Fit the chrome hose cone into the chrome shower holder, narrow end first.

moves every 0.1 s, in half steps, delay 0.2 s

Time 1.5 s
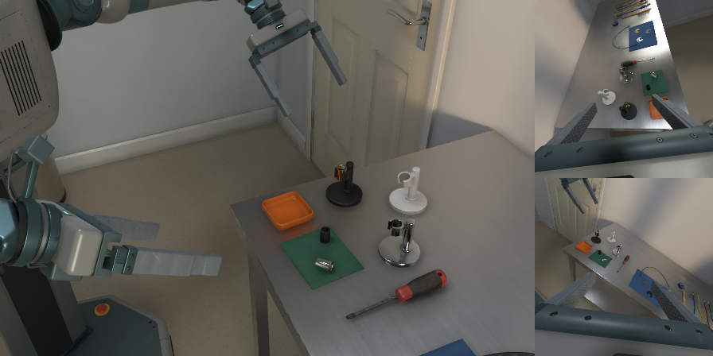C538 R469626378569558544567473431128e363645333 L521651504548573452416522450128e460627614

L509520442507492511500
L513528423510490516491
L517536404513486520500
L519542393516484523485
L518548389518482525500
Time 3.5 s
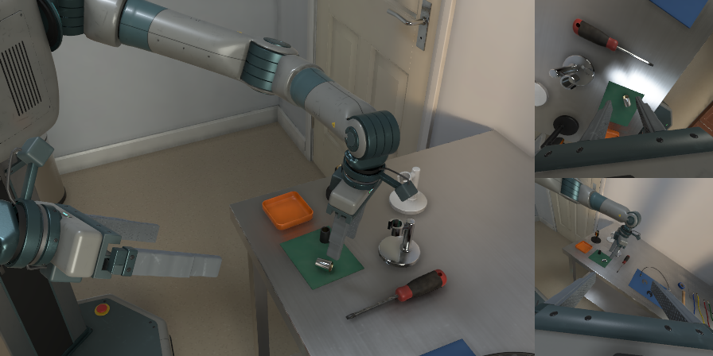C538 R469626377569558544567473431128e363645332 L528695442484598510448500414055e495633509

L495524503
hold
hold
hold
hold
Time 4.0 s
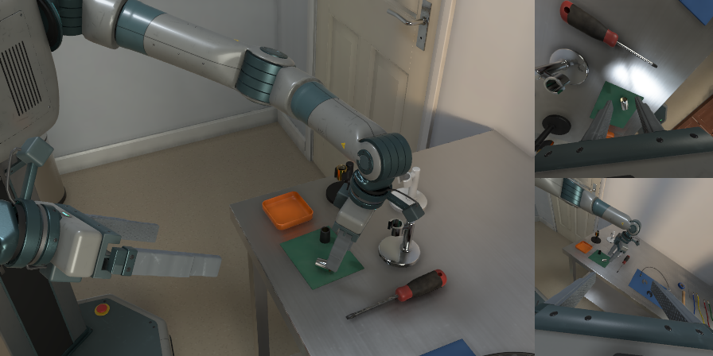C538 R469626377569558544567473431128e363645332 L527700442479597512451500413052e493634505

hold
hold
L497496505
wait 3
L497508505500500500496
L495518505500500500492
L492532508
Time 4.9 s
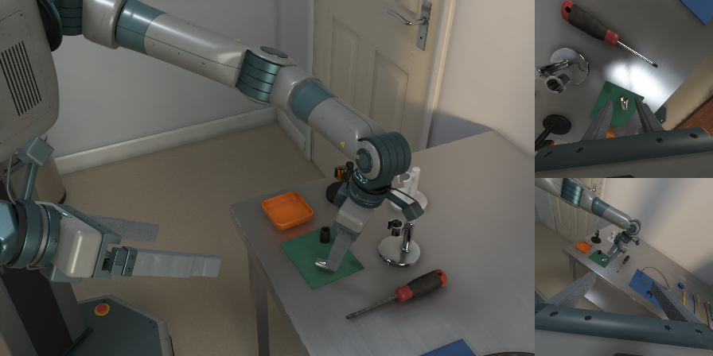C538 R469626377569558544567473431128e363645332 L527700442479597512451500413048e493634506

L490540509500500500496
L490540509
L492534508498500500496
L493522506
L495514505
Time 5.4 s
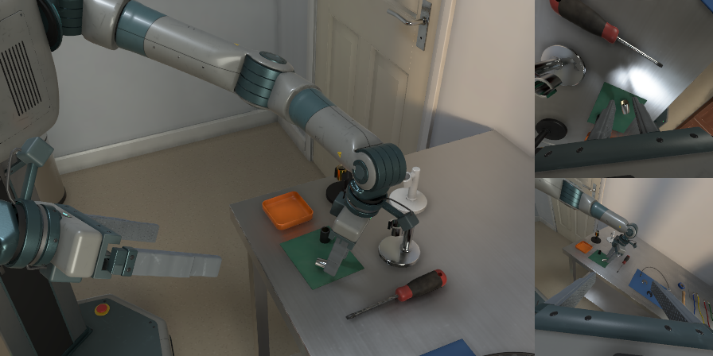C538 R469626377569558544567473431128e363645332 L526708444479597512451500413036e492638507

L497508503
L497502503
hold
L497498503500500500464
L498498502
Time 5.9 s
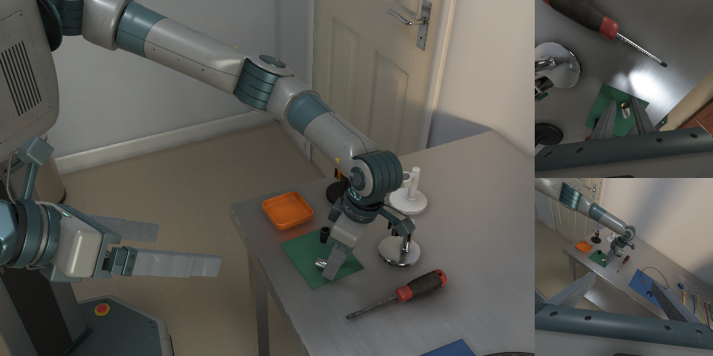C538 R469626377569558544567473431128e363645332 L525710444479597511451500413036e492640508

hold
hold
L498496502
L498490502
L498482502
L498468502501498494500
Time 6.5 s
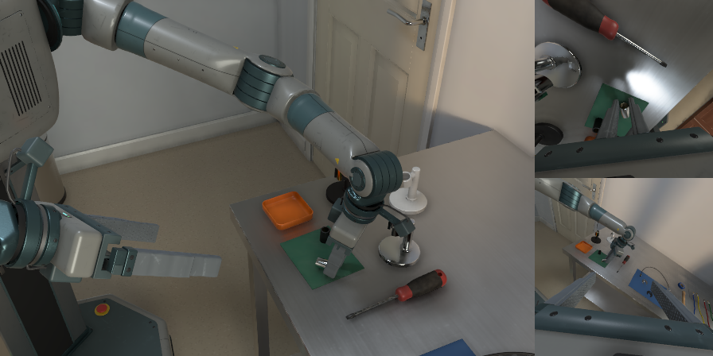C538 R469626377569558544567473431128e363645332 L525710444479597512451500413022e492640508

L500456502499496488500
L504450501499492480500
L505448503499488476500
L504454501499488476500
L504462501497490480500
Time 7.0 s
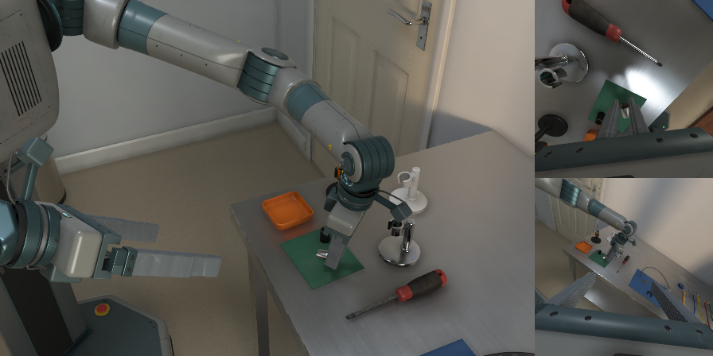C538 R469626378569558544567473431128e363645332 L526701444489599511455505411022e494637513

L502476502497494486500
hold
hold
hold
hold
